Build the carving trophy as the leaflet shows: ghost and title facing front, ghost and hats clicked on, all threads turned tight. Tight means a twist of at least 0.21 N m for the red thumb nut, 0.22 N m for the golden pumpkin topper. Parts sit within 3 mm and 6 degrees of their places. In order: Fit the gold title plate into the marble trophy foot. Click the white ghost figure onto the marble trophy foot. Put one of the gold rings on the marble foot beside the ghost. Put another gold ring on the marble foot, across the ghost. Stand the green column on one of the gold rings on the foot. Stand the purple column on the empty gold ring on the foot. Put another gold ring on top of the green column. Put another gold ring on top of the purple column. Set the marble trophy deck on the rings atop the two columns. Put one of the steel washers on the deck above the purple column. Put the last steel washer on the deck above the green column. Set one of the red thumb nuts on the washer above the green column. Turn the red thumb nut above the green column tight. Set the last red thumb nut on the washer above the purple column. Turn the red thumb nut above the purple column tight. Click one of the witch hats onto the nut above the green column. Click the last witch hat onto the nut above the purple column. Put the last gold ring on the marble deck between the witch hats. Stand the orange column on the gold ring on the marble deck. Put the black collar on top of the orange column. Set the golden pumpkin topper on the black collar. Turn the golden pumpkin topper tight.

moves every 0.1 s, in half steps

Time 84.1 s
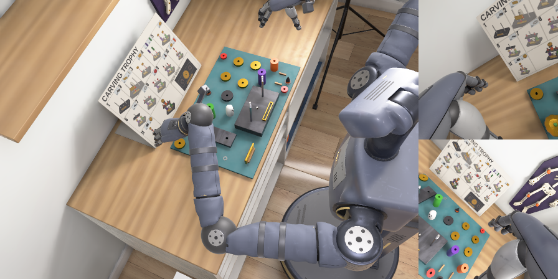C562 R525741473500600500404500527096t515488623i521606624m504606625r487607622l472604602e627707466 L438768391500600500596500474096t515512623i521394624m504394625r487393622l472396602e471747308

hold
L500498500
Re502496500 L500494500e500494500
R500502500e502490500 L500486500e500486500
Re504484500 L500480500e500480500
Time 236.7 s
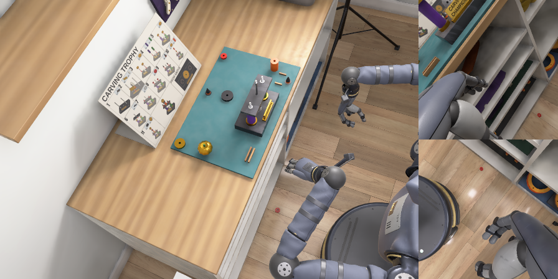C562 R606870449562562452434574510037t515521624i523573625m506573625r490541566l478539559e671816460 L542838380500600500564500423096t515512623i521394624m504394625r487393622l472396602e514814298

R500512500e500512500 L500512500e500512500
R500522500e500524500 L500522500e500522500
R500532500e502534500 L500532500e500532500
R500538500e502540500 L500538500e500538500
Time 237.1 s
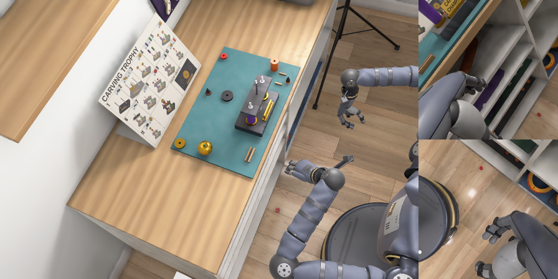C562 R606874449562562452434574510037t515521624i523573625m506573625r490541566l478539559e671821460 L542842380500600500564500423096t515512623i521394624m504394625r487393622l472396602e514818297

R500546500e500544500 L500546500e500546500
R500552500e500544500 L500554500e500550500
R500554500e500544500 L500554500e500550498
R500548500e500544500 L500548500e500546500
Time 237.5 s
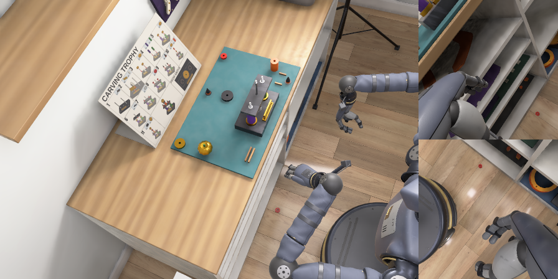C562 R606885449562562452434574510037t515521624i523573625m506573625r490541566l478539559e671830460 L542853380500600500564500423096t515512623i521394624m504394625r487393622l472396602e514829297

R500542500e500544500 L500542500e500542500
R500540500e500544500 L500542498e500542500
R500542498e500544500 L500542498e500544500
R500544498e502544500 L500544500e500544500
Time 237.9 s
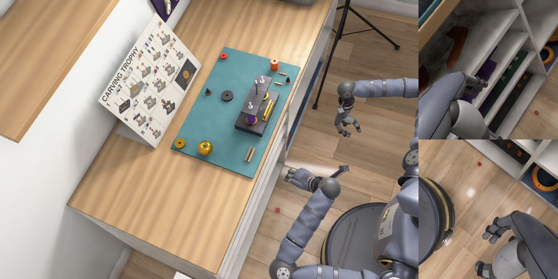C562 R606894449562562452434574510037t515521624i523573625m506573625r490541566l478539559e671840460 L542863380500600500564500423096t515512623i521394624m504394625r487393622l472396602e514838297

R500546500e500544500 L500544500e500546502
R500546500e500544500 L500546500e500546500
R500544500e500544500 L500546500e500544500
R500544500e500546500 L500546500e500544500
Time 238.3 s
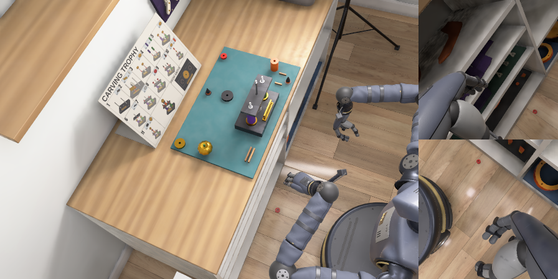C562 R606904449562562452434574510037t515521624i523573625m506573625r490541566l478539559e671849460 L542872380500600500564500423096t515512623i521394624m504394625r487393622l472396602e514848297

R500544500e500546500 L500544500e500546500
R500544500e500546500 L500544500e500546500
R500544500e500546500 L500544500e500544500
R500546500e500546500 L500546500e500546500
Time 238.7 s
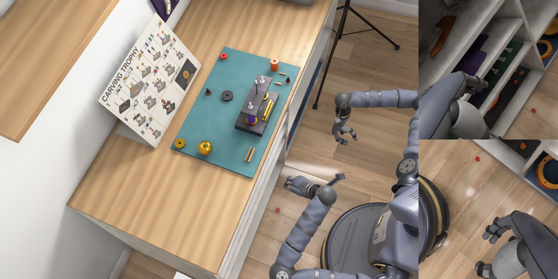C562 R606914449562562452434574510037t515521624i523573625m506573625r490541566l478539559e671859460 L542882380500600500564500423096t515512623i521394624m504394625r487393622l472396602e514857297

R500546500e500546500 L500546500e500546500
R500546500e500546500 L500544500e500546500
R500546500e500546500 L502544500e500546500
R502544500e500544500 L502544500e500544500
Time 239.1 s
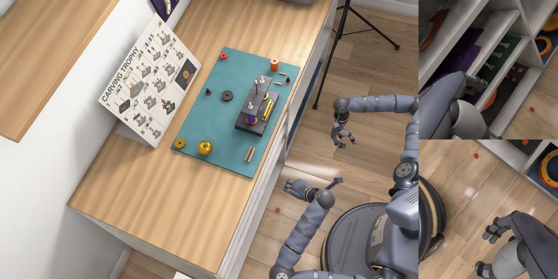C562 R606924449562562452434574510037t515521624i523573625m506573625r490541566l478539559e671869460 L542892380500600500564500423096t515512623i521394624m504394625r487393622l472396602e514867297

R500544500e500544500 L500546498e500544500
R500540500e500544500 L500542498e500544500
R500536500e500544500 L500536500e500540502
R500526498e502536500 L500526500e500530502
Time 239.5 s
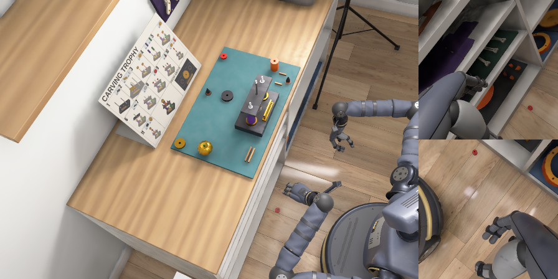C562 R606933449562562452434574509037t515521624i523573625m506573625r490541566l478539559e671878460 L542901380500600500564500423096t515512623i521394624m504394625r487393622l472396602e514877297

R500516500e500522500 L500516500e500518500
Le500506500
hold
hold
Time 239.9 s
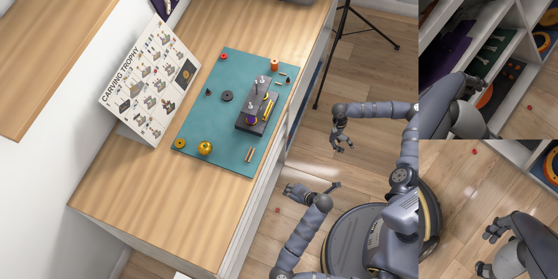C562 R606934449562562452434574510037t515521624i523573625m506573625r490541566l478539559e671881460 L542903380500600500564500423096t515512623i521394624m504394625r487393622l472396602e514879297

hold
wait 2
Rt500497500i499505501m500497499
Rt500488501i498515502m499484489
Rt500476501i495523501m499473471
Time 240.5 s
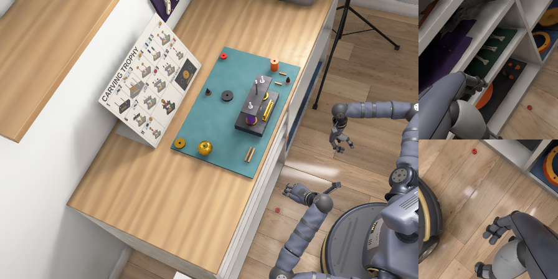C562 R606935449562562452434574510041t515517625i523579626m506568623r490541566l478539559e671881460 L542903380500600500564500423096t515512623i521394624m504394625r487393622l472396602e514879297

Rt501472499i495524499m500476460
Rt501479497i494518496m501487466
Ri496510497m501496481
Rm500498492
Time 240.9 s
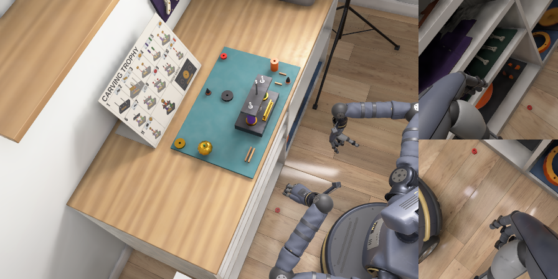C562 R606935449562562452434574510069t516490623i516604624m506544580r490541566l478539559e671881460 L542903380500600500564500423096t515512623i521394624m504394625r487393622l472396602e514879297

Rm500500494
hold
R496504498502498500500t500511502i500489502
R477518490512490505500t500518502i500482502
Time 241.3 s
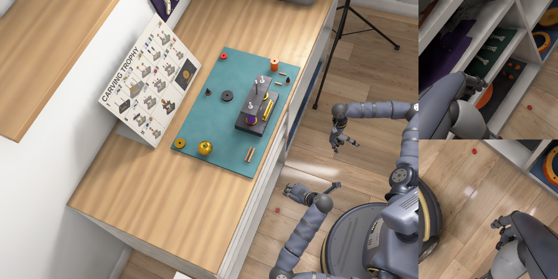C562 R606935449562562453433574510068t515490623i515603624m506544574r490541566l478539559e671881460 L542903380500600500564500423096t515512623i521394624m504394625r487393622l472396602e514879297

R457534481523482510500i500484501
R440550473531476514500t500512500i500488500
R430560469533474517500t500511500i500489500
R424564466535472519500t500513500i500488500
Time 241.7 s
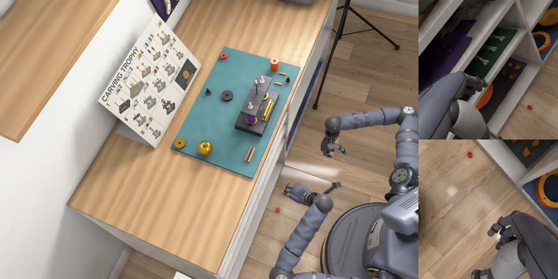C562 R594945445562575477425565512040t515509625i515584626m506544574r490541566l478539559e662891462 L542903380500600500564500423096t515512623i521394624m504394625r487393622l472396602e514879297

R425564464535472519500t500511500i500489500
R427564462535472521500t500505499i500495499m500500499
R429566462535470521500t500499500i500497500m500499500
R431566463534470523500t500498500
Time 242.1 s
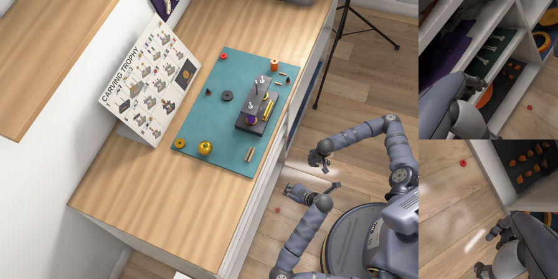C562 R577959438552585510415551510026t515518624i515574625m506544574r490541566l478539559e648905460 L542903380500600500564500423096t515512623i521394624m504394625r487393622l472396602e514879297

R433568461532472523500t500507499i500492499m500500499r500500499l500500499
R433568461532472525500t500503500i500499500m500501500r500499500l500499500
R433570459532472525500t500507499i500494499m500501500r500500499
R435570457532470525500t500499501i500504501m500500501r500500501
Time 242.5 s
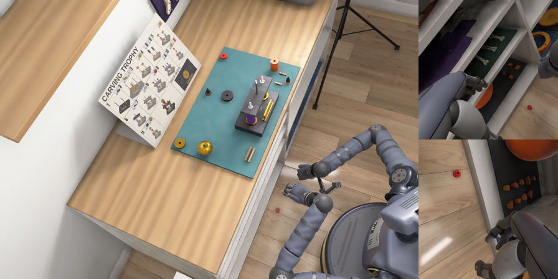C562 R562974431532586539406534502021t515522624i515571625m506544574r490540566l478539559e637918454 L542903380500600500564500423096t515512623i521394624m504394625r487393622l472396602e514879297

R437570457530470526500
R439572457530472526500
R439574457530472528500t500499500
R441574455528470528500
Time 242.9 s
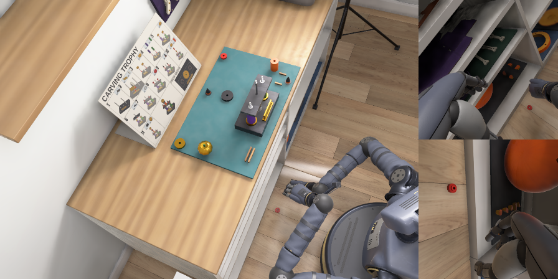C562 R547988422505579561402517487023t515521625i516573626m506543574r490540566l478539559e630931445 L542903380500600500564500423096t515512623i521394624m504394625r487393622l472396602e514879297

R443574456528472528500
R443574454526472528500
R444574452522476524500
R446572452515484515500
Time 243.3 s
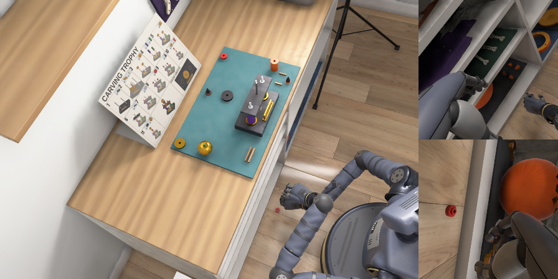C562 R533999412478564573405502470023t515520625i516574626m506543574r490540566l478539559e624941433 L542903380500600500564500423096t515512623i521394624m504394625r487393622l472396602e514879297

R449566454e451530436
R459552465502498502500
R470534476
R487518487
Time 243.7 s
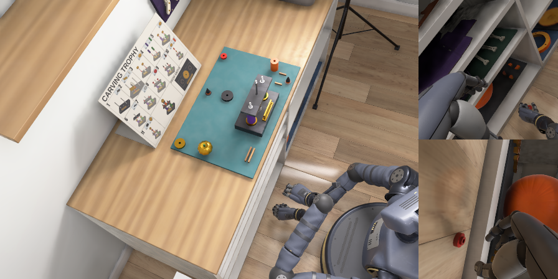C562 R524999404474561575406500467023t515520625i516574626m506543574r490540566l478539559e616946421 L542903380500600500564500423096t515512623i521394624m504394625r487393622l472396602e514879297

hold
hold
hold
hold
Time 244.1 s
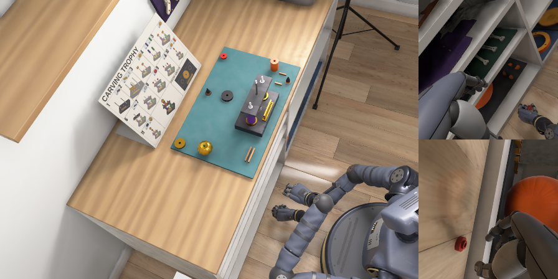C562 R523999403474561574406500467023t515520625i516574626m506543574r490540566l478539559e615946420 L542903380500600500564500423096t515512623i521394624m504394625r487393622l472396602e514879297

hold
R500500502
hold
R500500502
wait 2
R500518500t500501500i500499500
R500536500
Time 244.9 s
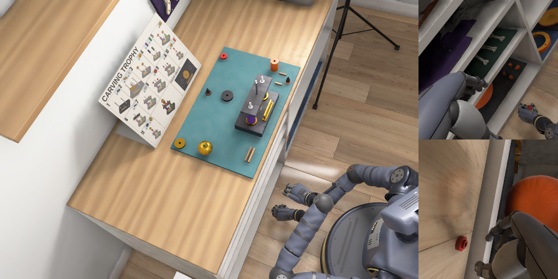C562 R523999404474561574406500467023t515520625i516573626m506543574r490540566l478539559e615947419 L542903380500600500564500423096t515512623i521394624m504394625r487393622l472396602e514879297

R500542500
R500534500
R500526500
R500518500
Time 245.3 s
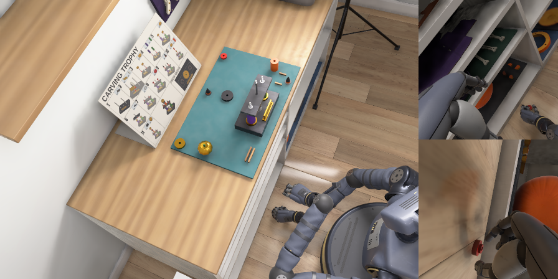C562 R523999404474561575406500467022t515521625i516573626m506543574r490540566l478539559e614948415 L542903380500600500564500423096t515512623i521394624m504394625r487393622l472396602e514879297

R500514498
R500514500
R500508500
hold
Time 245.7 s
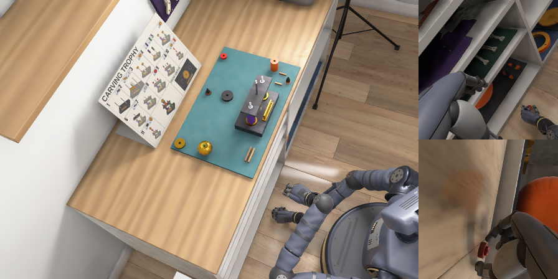C562 R523999404473561574406500467022t515521625i515572626m506543574r490540566l478539559e614949413 L542903380500600500564500423096t515512623i521394624m504394625r487393622l472396602e514879297

Rt500505500i499495500
Ri500494500
Rt501506500i500493500
Rt501506500i501492500
Rt501506500
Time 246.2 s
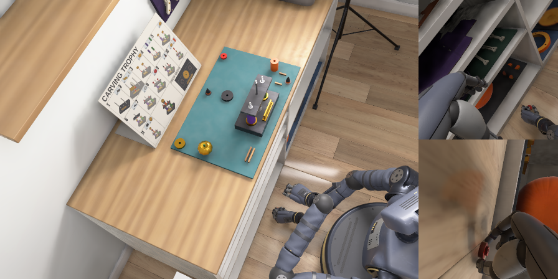C562 R523999404473561574406500466015t514526625i515568626m506543574r490540566l478539559e614949413 L542903380500600500564500423096t515512623i521394624m504394625r487393622l472396602e514879297

Rt501505499i501492498
Rt501511497i502486496m500500498r500500497l501501498
Rt502515496i503483495m500500497l501501497
Rt502516495m500500497r500500497
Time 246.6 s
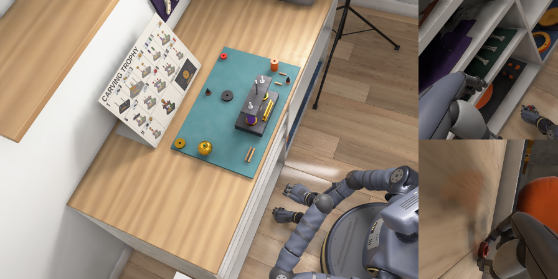C562 R523999404473561574406500467011t514529624i515565626m506543572r490540564l479539558e614949413 L542903380500600500564500423096t515512623i521394624m504394625r487393622l472396602e514879297

Rt502517495i503482494m500500497r500500497l501500498
Ri503481494m500500497r500500497l501500498
Rm500500497r500500497l500500498
Rm500500497r500500497l500500498
